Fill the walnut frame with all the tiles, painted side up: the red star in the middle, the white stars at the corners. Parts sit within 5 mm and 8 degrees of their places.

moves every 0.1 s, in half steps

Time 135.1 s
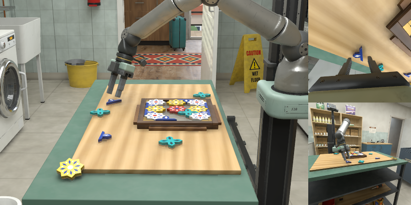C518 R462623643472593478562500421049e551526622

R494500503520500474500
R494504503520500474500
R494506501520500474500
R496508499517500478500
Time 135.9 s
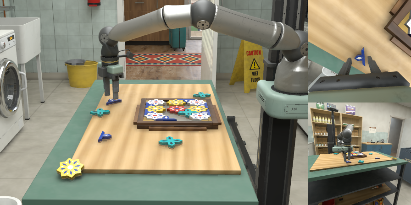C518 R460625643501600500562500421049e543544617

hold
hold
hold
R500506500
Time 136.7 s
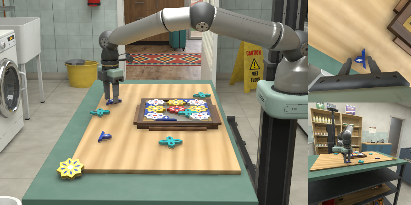C518 R460629643500600500562500422049e543545617

R498506500
hold
hold
R500498500500500500460
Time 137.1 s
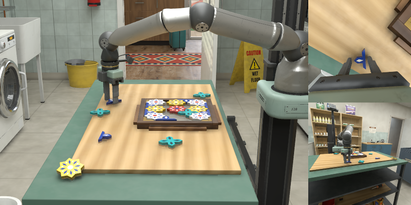C518 R460630643500600500562500422048e543546617

R500498500500500500460
R500500500500500500465
hold
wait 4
R502480500500498500500
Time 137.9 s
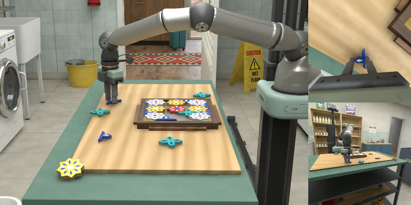C518 R460630643500600500562500422034e543546617

R502462498500494500500
R508458497500482500500
R515464496500470500500
R523474495500464500500
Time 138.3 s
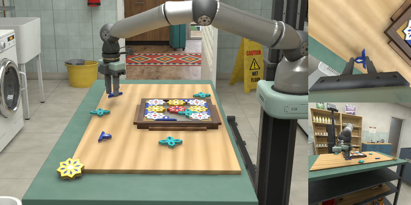C518 R462621643500600500572500431034e545539616

R529486494500462498500
R531496492500462498500
R531498492500464500500
R529500492500464500500
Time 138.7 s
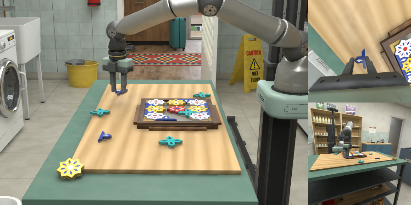C518 R468619641500600500589500454034e549531614

R529500494500464500500
R529500492500464500500
R531498492500462500500
R529498492500462498500
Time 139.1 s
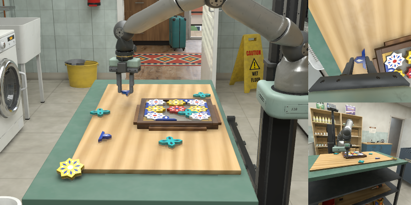C518 R475619640500600500598500482034e554524612

R529500492500464498500
R531500492500464500500
R531500492498464500500
R529500492498464500500
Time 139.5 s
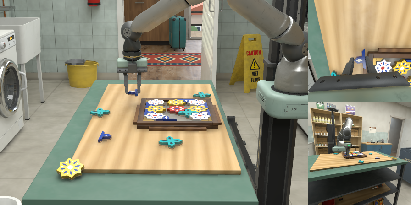C518 R482619638500600500599500510034e558518613

R529500494500462500500
R529498494500462500500
R529500492500464500500
R529500492500464500500
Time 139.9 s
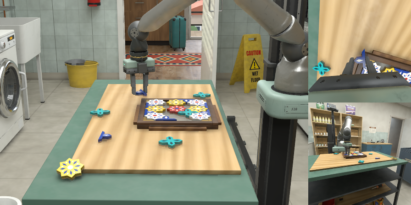C518 R488619636500600499594500535034e562513614

R529498492500464500500
R531500494500464500500
R529500494500464500500
R529500492500462498500
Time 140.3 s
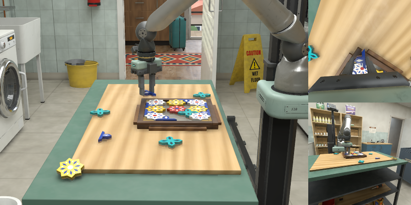C518 R495619635500600500578500563034e566508615

R529500492500462498500
R531500492500464500500
R529498492500464500500
R529498492500464500500
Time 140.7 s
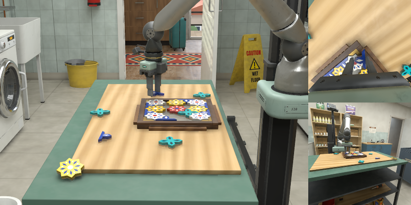C518 R502619633500600500556500583034e570504617

R529500492500464500500
R531500492500462500500
R529500494500462500500
R527500494500464500500
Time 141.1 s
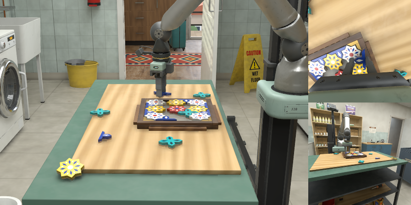C518 R509619631500600500530500595034e575500619

R523504493500466500500
R517506494500468498500
R510506497500474498500
R504506499498484500500
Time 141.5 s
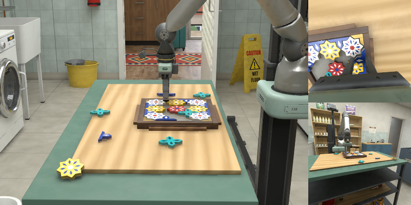C518 R513620630501600500506500600034e576498621

R502504500
R500502502500498500500
hold
R500500500
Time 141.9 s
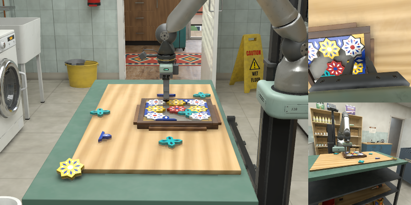C518 R513621630501600500503500600034e576498622

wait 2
R500504500
R500508500
R500510500
R500508500
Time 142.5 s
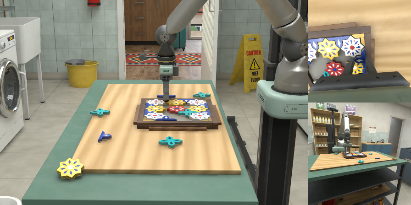C518 R513622630501600500503500600034e575499622

R500506500
R500506500
R500506500
R498504500500500500510
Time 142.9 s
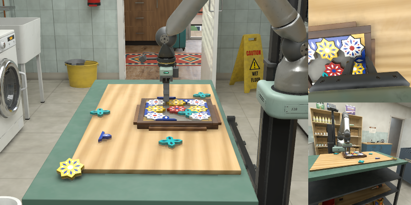C518 R513624630501600500503500600034e574500622

R500502500500500500509
R500500500
hold
hold
hold
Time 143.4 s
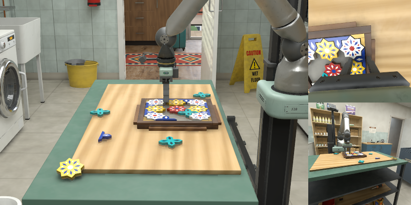C518 R513624630501600500503500600043e574500622

R502494502
R505488505
R520488515500496500500
R538490530500494500540
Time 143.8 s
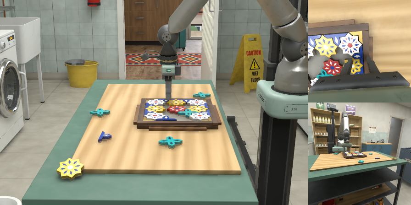C518 R516622633501600500501500600044e576498623

R554492544500496500540
R565496554500494500529
R569498556500494500500
R569500556500494500500
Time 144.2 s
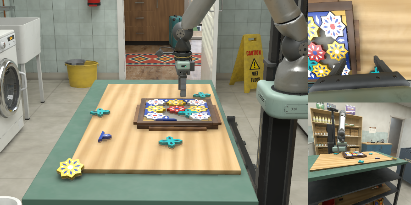C518 R530621645500600500497500600086e584492629

R571500556500494500500
R569500556500496500500
R562504551500496500500
R553510542500494500500
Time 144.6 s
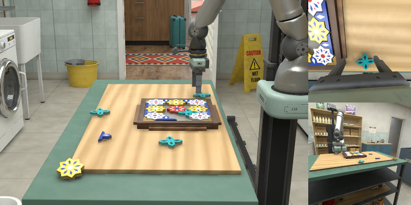C518 R545622657500600499493501600086e591488636

R538514530502494498500
R524516519502496498500
R511516510500498500500
R505510505
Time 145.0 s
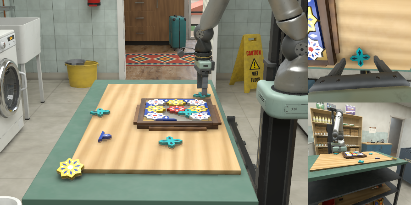C518 R549625660500600500490500600086e591489639

R502506500
R500502500
hold
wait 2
R500506500
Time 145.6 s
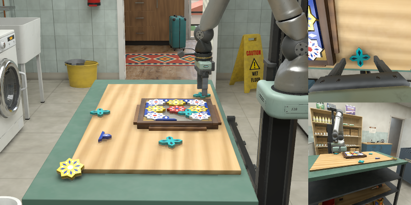C518 R549625660500600500490500600086e590489639

R500512500
R500516500
R500516500
R500512500
